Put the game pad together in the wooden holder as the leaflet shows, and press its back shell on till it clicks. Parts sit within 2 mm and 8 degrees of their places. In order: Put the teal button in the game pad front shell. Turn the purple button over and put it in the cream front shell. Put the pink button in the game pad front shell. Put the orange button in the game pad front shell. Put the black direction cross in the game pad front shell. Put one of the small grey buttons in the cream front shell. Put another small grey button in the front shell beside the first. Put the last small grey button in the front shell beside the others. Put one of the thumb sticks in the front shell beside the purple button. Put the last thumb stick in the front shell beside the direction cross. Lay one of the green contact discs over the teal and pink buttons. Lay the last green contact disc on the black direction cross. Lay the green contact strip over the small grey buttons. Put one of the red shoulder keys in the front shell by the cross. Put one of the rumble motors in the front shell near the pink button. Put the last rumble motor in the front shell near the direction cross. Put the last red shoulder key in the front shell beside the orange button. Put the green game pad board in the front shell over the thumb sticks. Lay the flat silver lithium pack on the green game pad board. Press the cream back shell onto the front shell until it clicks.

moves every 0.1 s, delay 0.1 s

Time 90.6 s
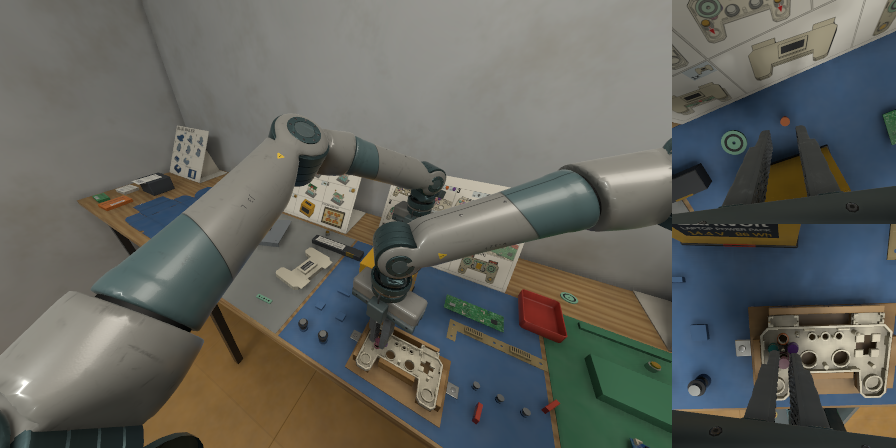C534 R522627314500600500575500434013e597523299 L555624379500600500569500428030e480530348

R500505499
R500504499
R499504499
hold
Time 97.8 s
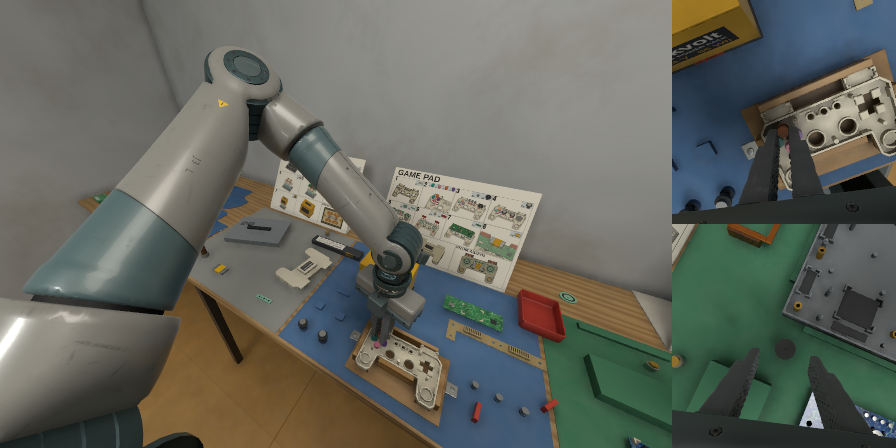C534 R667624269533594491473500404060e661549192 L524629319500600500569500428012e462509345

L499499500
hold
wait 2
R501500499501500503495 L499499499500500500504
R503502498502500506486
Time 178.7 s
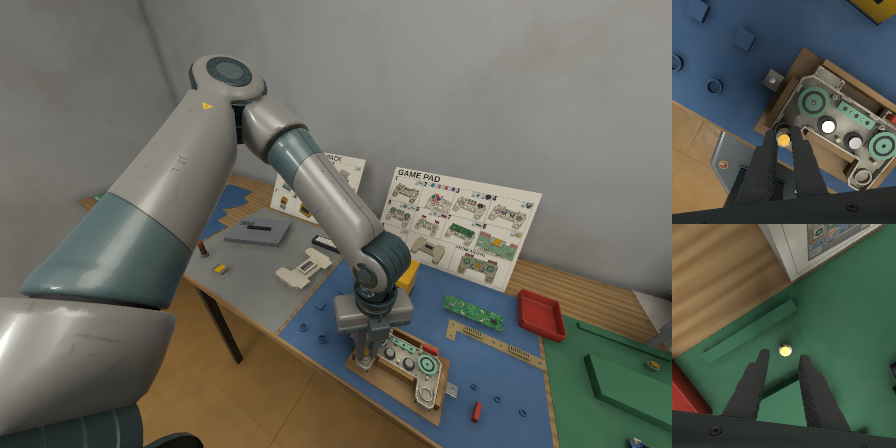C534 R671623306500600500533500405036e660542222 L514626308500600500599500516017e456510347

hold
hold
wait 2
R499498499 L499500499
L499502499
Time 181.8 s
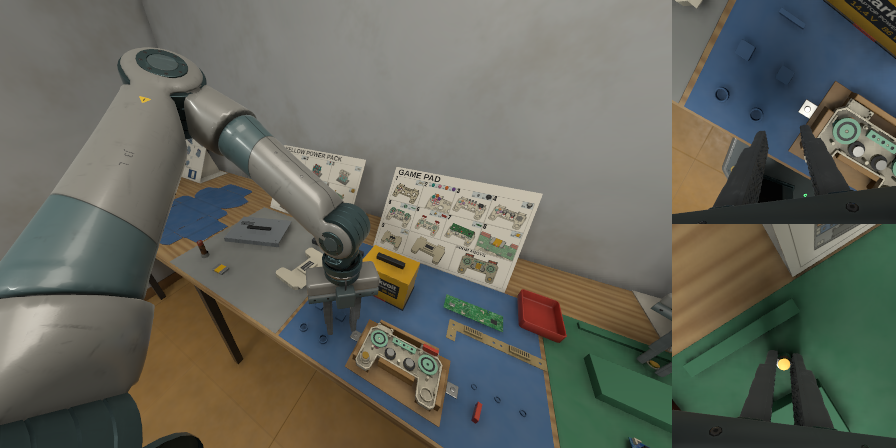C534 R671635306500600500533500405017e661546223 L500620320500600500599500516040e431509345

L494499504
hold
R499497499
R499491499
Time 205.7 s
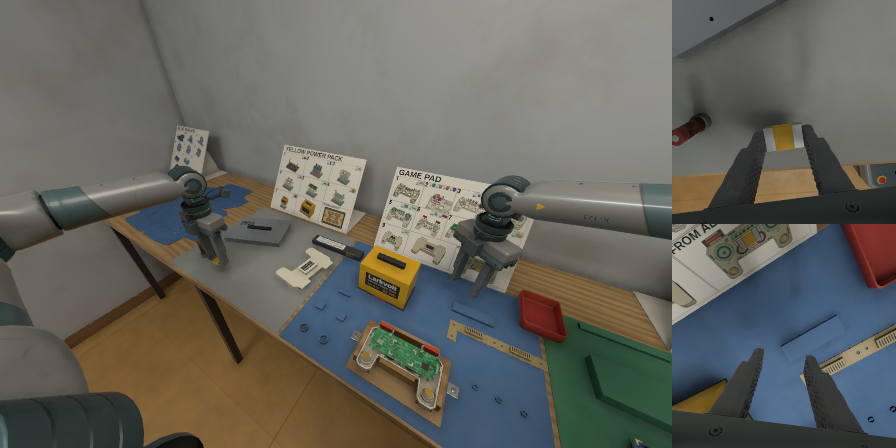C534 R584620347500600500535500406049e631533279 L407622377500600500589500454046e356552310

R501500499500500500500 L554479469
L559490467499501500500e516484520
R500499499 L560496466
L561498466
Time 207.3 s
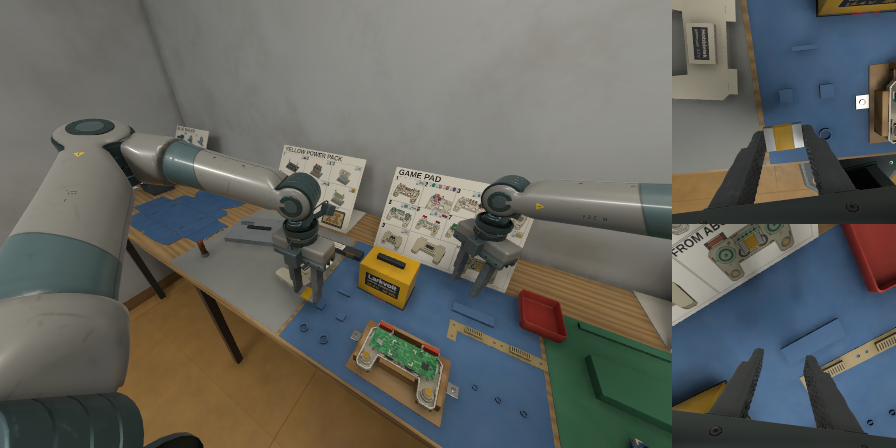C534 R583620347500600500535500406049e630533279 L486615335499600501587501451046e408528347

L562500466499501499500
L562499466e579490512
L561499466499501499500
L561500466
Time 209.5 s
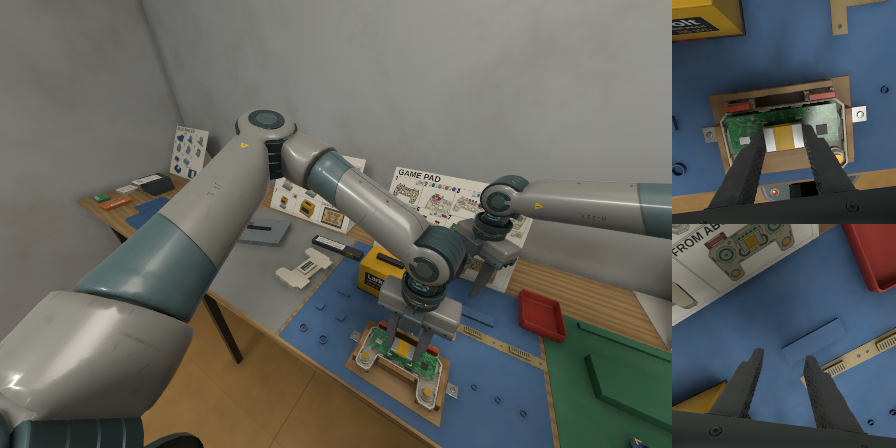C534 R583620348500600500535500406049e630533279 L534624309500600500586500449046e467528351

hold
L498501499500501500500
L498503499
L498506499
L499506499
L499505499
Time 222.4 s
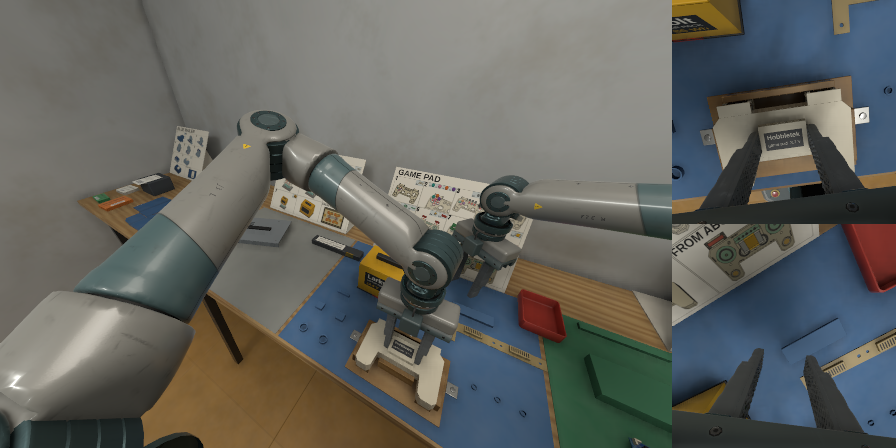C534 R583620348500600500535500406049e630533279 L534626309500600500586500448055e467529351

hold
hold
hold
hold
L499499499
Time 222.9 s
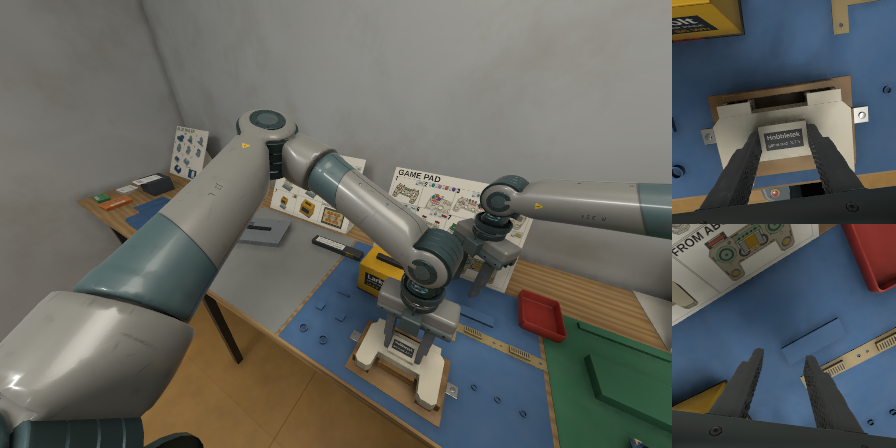C534 R583620347500600500535500406049e630533279 L534626309500600500586500448055e467528351

L499500499
hold
L499500499500500500510
L500500499500500500503
L500498499
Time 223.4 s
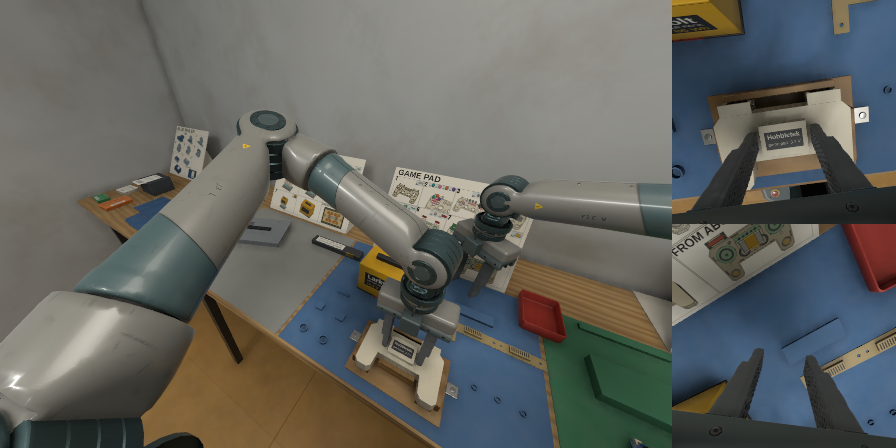C534 R583620347500600500535500406049e630533279 L534626309500600500586500448058e467528351

L499494499
L497487500
L487479504
L476472509500500500510
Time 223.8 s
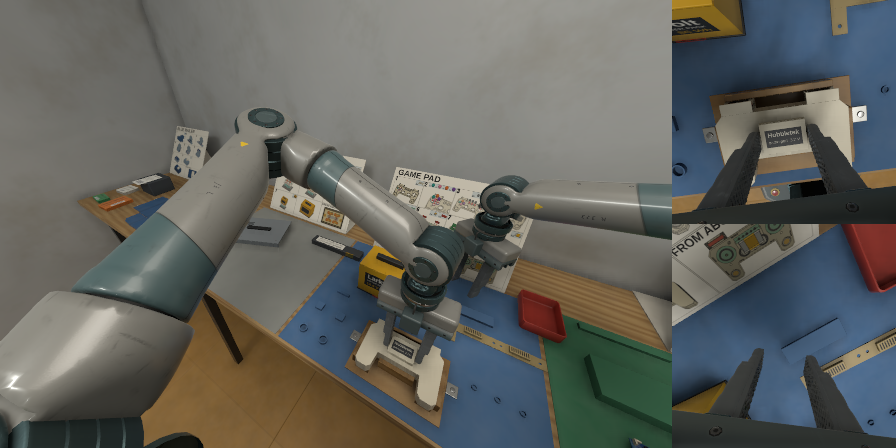C534 R583620348500600500535500406049e630533279 L533623309500600500586500448058e465526351

L464467514
L457463516500500500512
L452462517
L452461518e436481493
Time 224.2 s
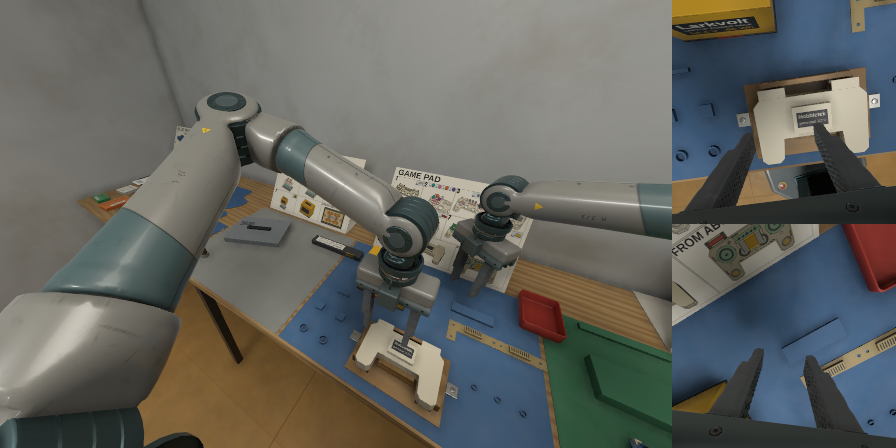C534 R583620347500600500535500406049e630533279 L520611315501600500585499448072e447520351

L455464517
L460468515
L470477511
L480485507
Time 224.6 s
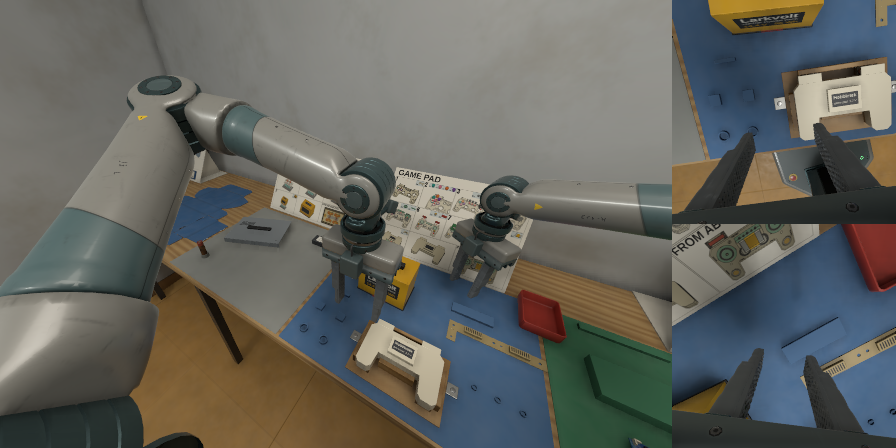C534 R583620348500600500535500406049e630533279 L506600320501600500585499448072e428516348

L490493503
hold
hold
hold
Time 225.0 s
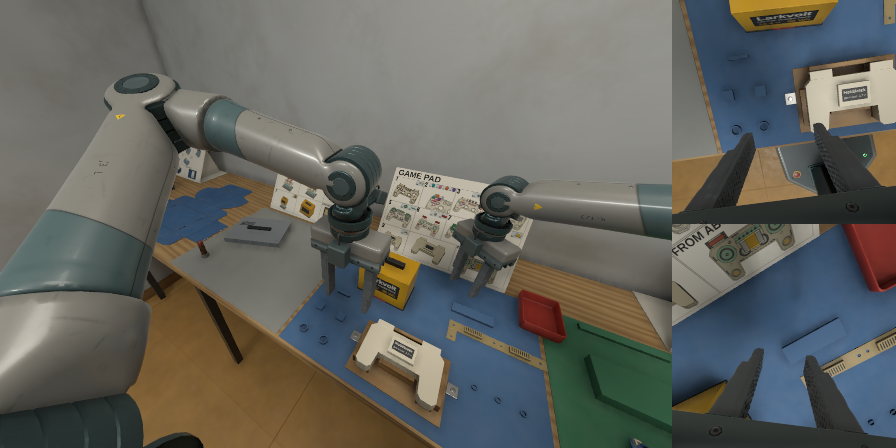C534 R583620348500600500535500406049e630533279 L504599321500600500585500448072e425515347

hold
hold
hold
hold
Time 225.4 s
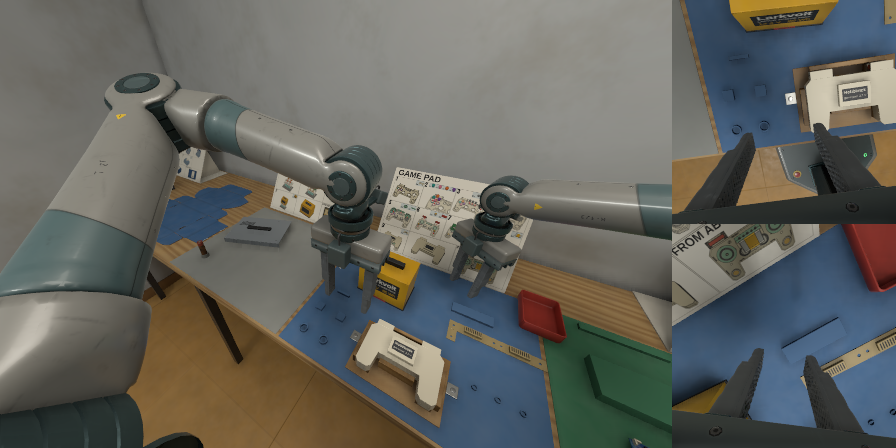C534 R583620348500600500535500406049e630533279 L504599321500600500586500448072e425515347

L500499498
hold
hold
hold
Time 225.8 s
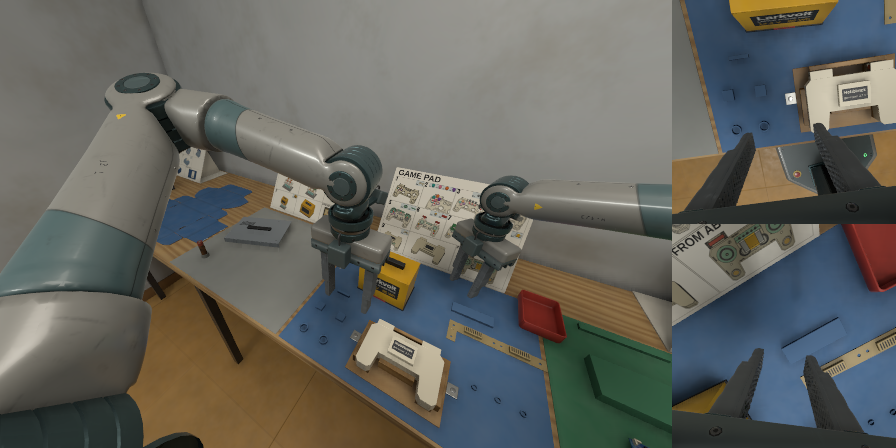C534 R583620348500600500535500406049e630533279 L504599321500600500586500448072e425515347

done
